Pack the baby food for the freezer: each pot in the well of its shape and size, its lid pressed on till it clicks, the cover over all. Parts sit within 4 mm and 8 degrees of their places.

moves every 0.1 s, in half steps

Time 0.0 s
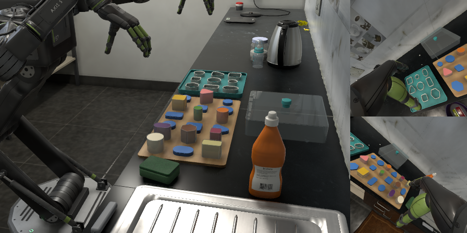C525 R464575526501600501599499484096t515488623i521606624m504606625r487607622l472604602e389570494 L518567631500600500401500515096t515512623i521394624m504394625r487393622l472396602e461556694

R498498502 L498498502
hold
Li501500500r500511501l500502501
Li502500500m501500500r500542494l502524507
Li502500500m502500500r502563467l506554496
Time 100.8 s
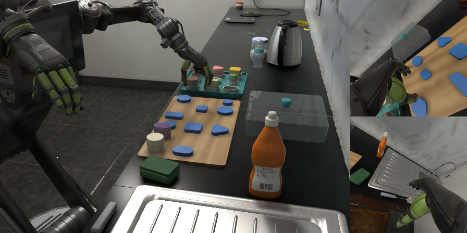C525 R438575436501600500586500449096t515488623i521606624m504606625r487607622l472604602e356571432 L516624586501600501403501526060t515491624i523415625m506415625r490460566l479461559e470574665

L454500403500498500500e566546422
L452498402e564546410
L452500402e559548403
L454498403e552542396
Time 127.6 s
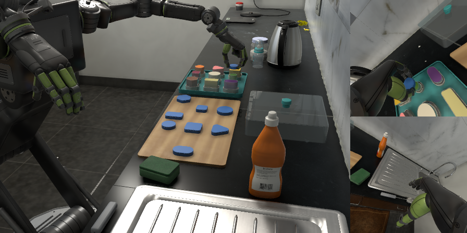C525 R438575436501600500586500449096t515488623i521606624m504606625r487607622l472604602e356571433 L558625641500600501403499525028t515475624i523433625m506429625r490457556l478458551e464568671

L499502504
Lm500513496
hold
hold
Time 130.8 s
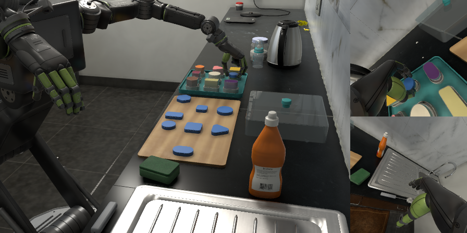C525 R438575436501600500586500449096t515488623i521606624m504606625r487607622l472604602e356571433 L558634641501600501403500524034t515478624i524431625m505427625r490457556l478458551e465570670

Lm500499500
Lt500502500i500497500r500500503l500501501
L498492500r500503506l501502505
L498466500i500497500m501500500r500501504l500501504
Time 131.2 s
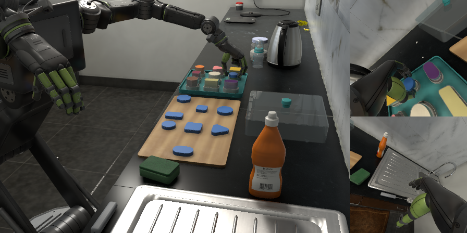C525 R438575436501600500586500449096t515488623i521606624m504606625r487607622l472604602e356571433 L558633641500600501403500524038t515480624i524428625m505426625r490459560l478460554e465570670

L494440497r500502504l501502504
L469440478r500502503l501502503
L444460457t500506500i500493500m500494500r500502503l501501503
L427478443t500510500i500489500m500490500r500500502
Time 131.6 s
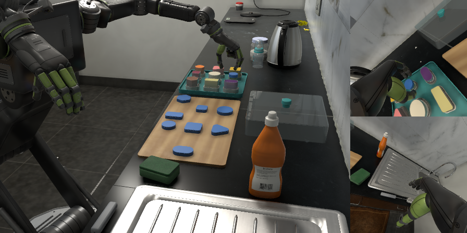C525 R438575436501600500586500449096t515488623i521606624m504606625r487607622l472604602e356571433 L552624636501600501403500524042t515481624i524425625m506425625r490461564l479462558e460566673

L421492438
L418498437r500499501l500500501e472492518
L418500437r500500501e476496515
L420498436r500500501e483498508
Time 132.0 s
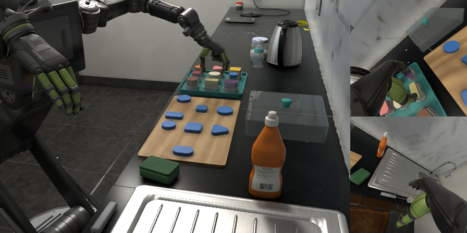C525 R438575436501600500586500449096t515488623i521606624m504606625r487607622l472604602e356571432 L533623621501600501403501524059t515490624i524416625m506416625r490460565l479462559e454564677

L419498439
L418504437500500502500
L421504438
L421512438
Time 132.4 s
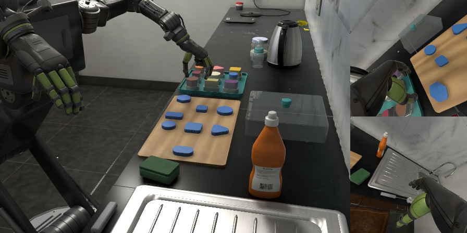C525 R438575436501600500586500449096t515488623i521606624m504606625r487607622l472604602e356571433 L516624608501600501403501524059t515490624i524416625m506416625r490460566l479462559e452563678

L425520442
L443534455
L464544471
L482542486
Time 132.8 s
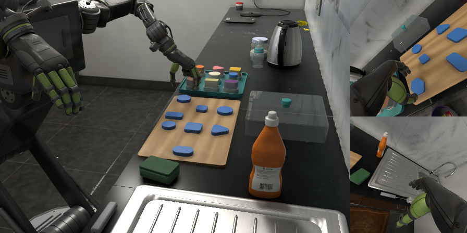C525 R438575436501600500586500449096t515488623i521606624m504606625r487607622l472604602e356571432 L506632599501600501403500524059t515490624i524416625m506416625r490460566l479462559e456565676

L494534497
L498520500
hold
hold
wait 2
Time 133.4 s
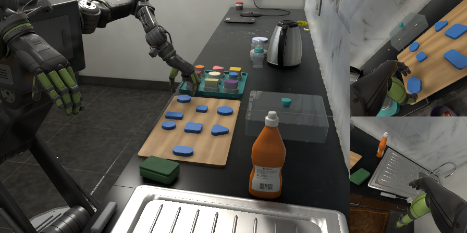C525 R438575436501600500586500449096t515488623i521606624m504606625r487607622l472604602e356571433 L506635599500600501403500524059t515490624i524416625m506416625r490460566l479462559e458566675

hold
L500498502
hold
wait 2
L498508502500498500500
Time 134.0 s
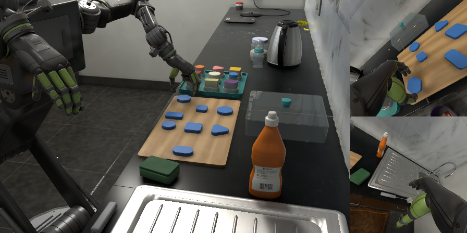C525 R438575436501600500586500449096t515488623i521606624m504606625r487607622l472604602e356571433 L506635599501600501403500524059t515490624i524416625m506416625r490460566l479462559e458566675

L500520502
L500526502
L498524500
L498520500
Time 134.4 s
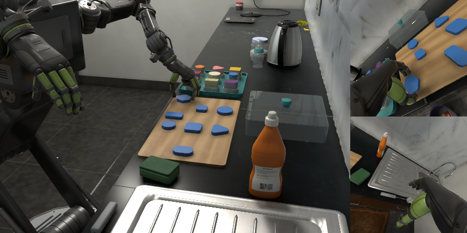C525 R438575436501600500586500449096t515488623i521606624m504606625r487607622l472604602e356571433 L506640599500600501403500523059t515490624i524416625m506416625r490460566l479462559e459567674

L498516500
hold
hold
Lt501494500i500507500m500505500
Li500503500m500502500
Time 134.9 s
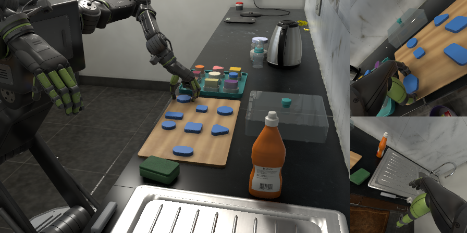C525 R437575436501600500586500449096t515488623i521606624m504606625r487607622l472604602e356571433 L506642599501600501403500524058t515490624i524417625m506417625r490460566l479462559e460568674

Lt501482498i500508500m500508499r500499498l500499499
Lt502471495i499513499m500513498r500500497l501500497
L500496500t502469493i499516498m500515497r500500497l501500497
L500474502i499518497m499516496r500500497l501499497
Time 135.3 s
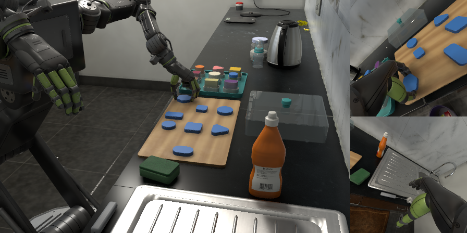C525 R437575436501600500586500449096t515488623i521606624m504606625r487607622l472604602e356571433 L506642599500600501403500524047t515482624i524421625m506421625r490460563l479461557e460568674

L501446506t502470492m499517496r500500497l501500497
L505430523i498517497r500500497l500500498
L510430543t503469491m500515496r500500497l500500498
L515438561e435474529
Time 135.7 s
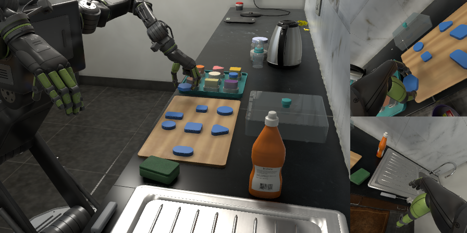C525 R438575436501600500586500449096t515488623i521606624m504606625r487607622l472604602e356571433 L507630604500600501403500523046t515483624i524422625m506422625r491460559l479461554e452563678

L520452572r500499498l500499498e429478530
L522472582
L524488584500502500500
L521498576r499499499l500499499
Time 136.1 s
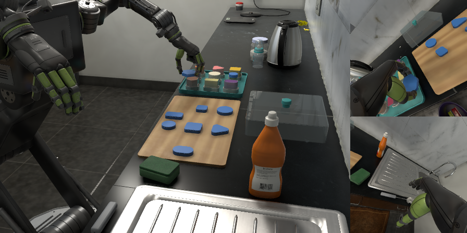C525 R437575436501600500586500449096t515488623i521606624m504606625r487607622l472604602e356571432 L512623621500600501403500524046t515483624i524422625m506422625r491459558l479460552e439558682

L517500562
L512506545
L508512527r500499499l500499500
L504508514
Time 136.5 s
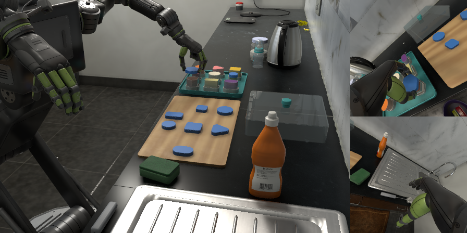C525 R437575436501600500586500449096t515488623i521606624m504606625r487607622l472604602e356571432 L515624630500600501403500524046t515483624i524422625m506422625r490458557l478459551e434555683

L501502504
hold
hold
hold
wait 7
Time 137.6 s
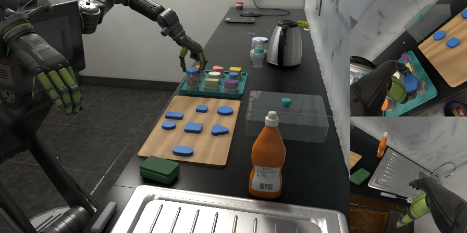C525 R437575436501600500586500449096t515488623i521606624m504606625r487607622l472604602e356571432 L515625631500600501403500524046t515483624i524422625m506422625r490458556l478458551e434555683

L500520500
L500538502500502498500
L500532500
L500516500
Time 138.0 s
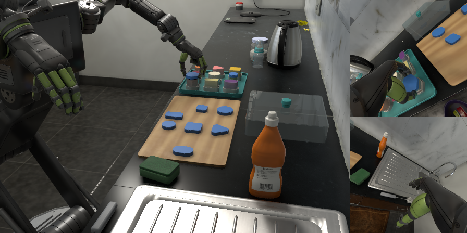C525 R438575436501600500586500449096t515488623i521606624m504606625r487607622l472604602e356571432 L515631632501600501403501525046t515483624i524422625m506422625r490458556l478458551e436556683

L500510500
L500508498
hold
L498500500
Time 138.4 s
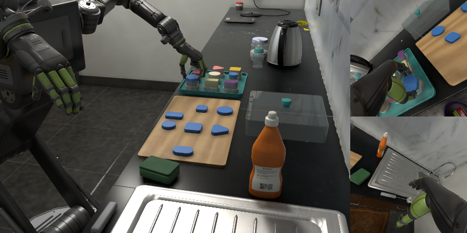C525 R437575436501600500586500449096t515488623i521606624m504606625r487607622l472604602e356571432 L515633632501600501403501525046t515483624i524422625m506422625r490458556l478458551e437556683

hold
hold
L500508500
L500516500
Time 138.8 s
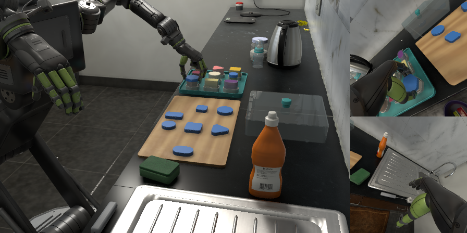C525 R437575436501600500586500449096t515488623i521606624m504606625r487607622l472604602e356571432 L515634632502600501403501525046t515483624i524422625m506422625r490458556l478458551e437556683

L500518500t501469492r500499499
L498522500
hold
Lt503469492
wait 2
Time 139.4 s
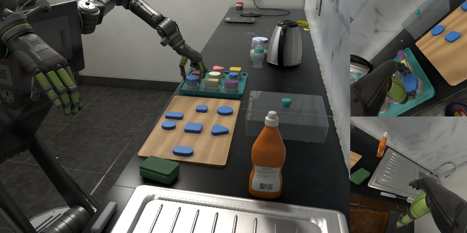C525 R437575436501600500586499449096t515488623i521606624m504606625r487607622l472604602e356571432 L515634631502600501403502525046t514483624i524422625m506422624r490457556l478458551e438557683

L498510502t501484497i499508499m500508499
L498500502t499500500i500501500m500501500e494506503
Lt500502500i500498500m500498500
Lt500504500i500496500m500496500
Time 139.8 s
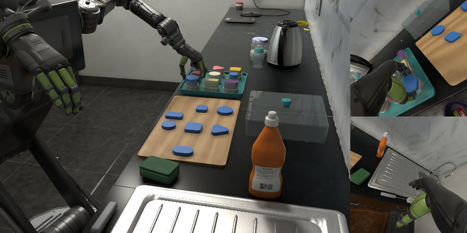C525 R438575436501600500586500449096t515488623i521606624m504606625r487607622l472604602e356571432 L515634632501600501403501525050t514485624i524420625m506420625r490457556l478458551e437557683

L498500500t500503500i500496500m500496500
Lt500503500
Lt500503500i500501500m500501500r500501502l500500502
L500494500i500501500r500502506l501502505
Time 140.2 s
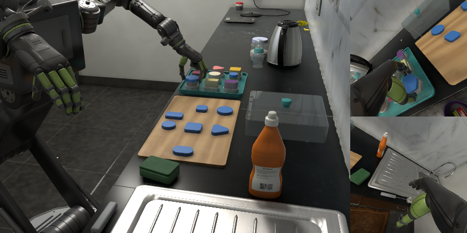C525 R437575436501600500586500449096t515488623i521606624m504606625r487607622l472604602e356571433 L515634632501600501403501525057t514489624i524417625m506417625r490457556l478458551e437557683

L500468500t501500500r500502504l500501503
L503442494r500503504l500502505
L515444462r500502504l500501504
L530462427t500504500i500496500m500496500l501501503
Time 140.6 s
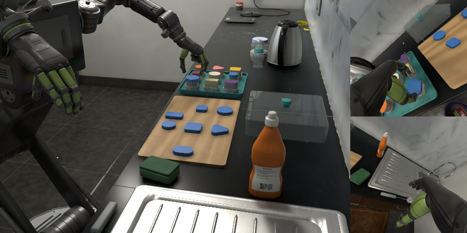C525 R437575437501600500586500449096t515488623i521606624m504606625r487607622l472604602e356571433 L516626631501600501403501525056t515489624i524418625m506418625r490460562l478460557e437557683

L541482405l501500502
L546494397r500499501
L546498395r500499501
L544498395500498500500r500499501
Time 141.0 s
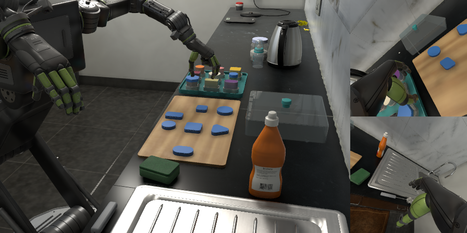C525 R438575436501600500586500449096t515488623i521606624m504606625r487607622l472604602e356571433 L526623608501600501403501525063t515493624i524414625m506414625r490460565l479461559e457565675

L542500395r500500501
L542506397
L541520399500500500500e578532422
L539534406
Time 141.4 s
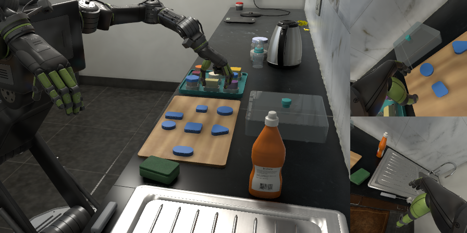C525 R438575436501600500586500449096t515488623i521606624m504606625r487607622l472604602e356571433 L535626585500600501403500524064t515493624i524414625m506414625r490460566l479461560e476574659

L533538421
L524540440
L515534462
L507526479
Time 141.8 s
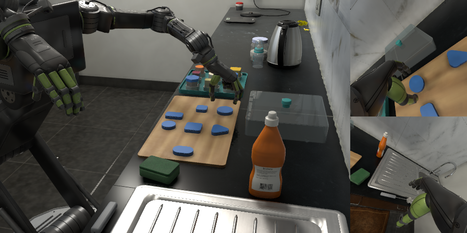C525 R438575436501600500586500449096t515488623i521606624m504606625r487607622l472604602e356571432 L542634571500600501403500524064t515493624i524414625m506414625r490460566l479461560e485579647

L501514492
L500502500
L500498502500498500500
hold
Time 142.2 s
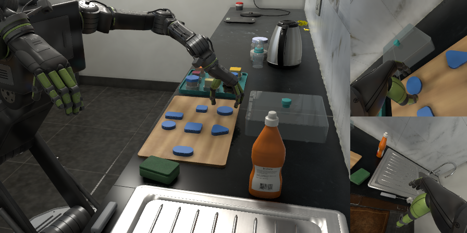C525 R438575436501600500586500449096t515488623i521606624m504606625r487607622l472604602e356571433 L542636570500600501403500524064t515493624i524414625m506414625r490460566l479461560e485580645

L498496500
L498498500
L498506502
L499516504
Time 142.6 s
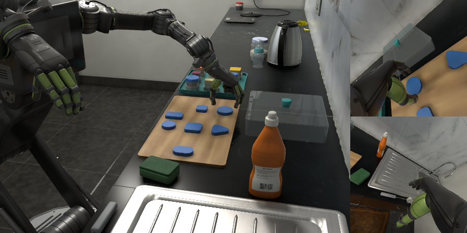C525 R438575436501600500586500449096t515488623i521606624m504606625r487607622l472604602e356571432 L542636570500600501403500524064t515493624i524414625m506414625r490460566l479461560e485581645

L496522503
L498524500498500500500
L498522500
L498516502
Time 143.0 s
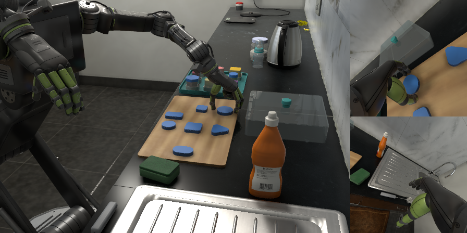C525 R438575436501600500586500449096t515488623i521606624m504606625r487607622l472604602e356571432 L542642570500600500403500524064t515493624i524414625m506414625r490460566l479461560e485582645

hold
hold
Lm501499501
Lt500488500i500512500m501511500
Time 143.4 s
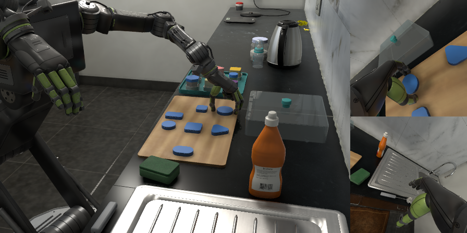C525 R438575436501600500586500449096t515488623i521606624m504606625r487607622l472604602e356571433 L542642571500600500403500524063t515493624i524414625m506415625r490460566l479461560e485583645

Lt500491500i500504500m500503500
Lt501481498i499509499m500509499r500499498l500500498
Lt502472494i499512498m499512497r500500497
L498488502t503469493i499515498m500515497r500500497l501500497
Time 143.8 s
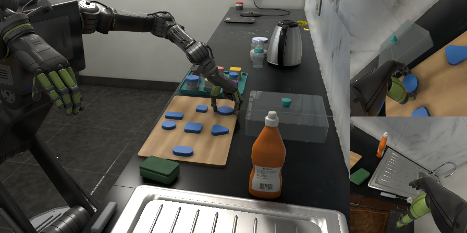C525 R438575436501600500586500449096t515488623i521606624m504606625r487607622l472604602e356571433 L542642571500600500403500524050t515484624i524420625m506419625r490460563l479461558e485583645

L499460504t503469493i499517498m500517496r500500497
L499436520m500518496r500500497l501499498
L495430551m499517496r500500497l500500498
L495434577t502468492r500500497l500500498
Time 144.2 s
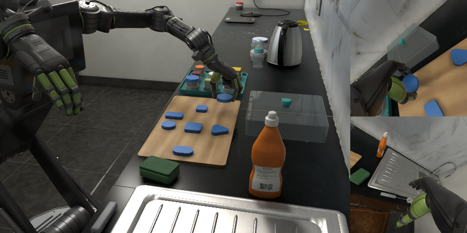C525 R438575436501600501586500449096t515488623i521606624m504606625r487607622l472604602e356571432 L542630578500600500403500523049t515485624i524422625m506420625r491460560l479460555e483578650

L495444592
L496462600r500499498l500499498
L496478604
L495490606
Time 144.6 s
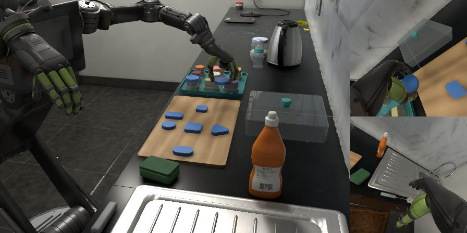C525 R438575436501600500586500449096t515488623i521606624m504606625r487607622l472604602e356571433 L541623599500600500403500524049t515485624i524422625m506420625r491459558l479459553e472572664

L495494606t503468492r499499499l500499498
L495498606
L495498608502500500500
L493498608r500499499
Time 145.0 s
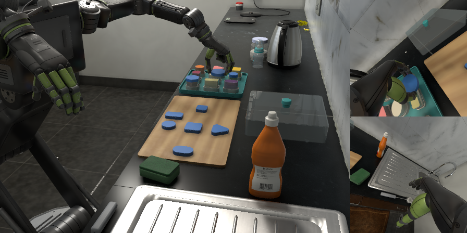C525 R438575436501600500586500449096t515488623i521606624m504606625r487607622l472604602e356571432 L540623622500600501403500524049t515485624i524422625m506420625r490458557l478459551e459566674

L493498608
L495498598
L495498581500502500500
L496502561e475496512
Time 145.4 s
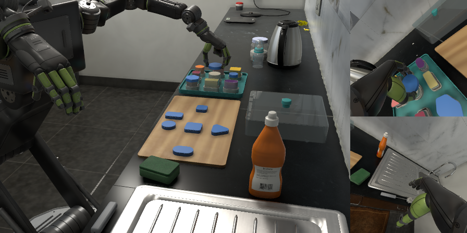C525 R438575437501600500586500449096t515488623i521606624m504606625r487607622l472604602e356571432 L539623642500600501403500525049t515485624i524422625m506420625r490458556l478458551e449561679

L498508541
L499510522
L497506508
hold
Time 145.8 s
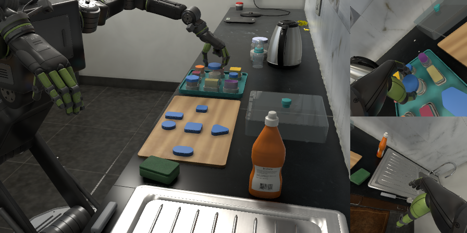C525 R438575436501600500586500449096t515488623i521606624m504606625r487607622l472604602e356571433 L539625646500600501403500525049t515485624i524422625m506420625r490458556l478458551e447561680

hold
hold
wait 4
L500520500
L500538500500500498500
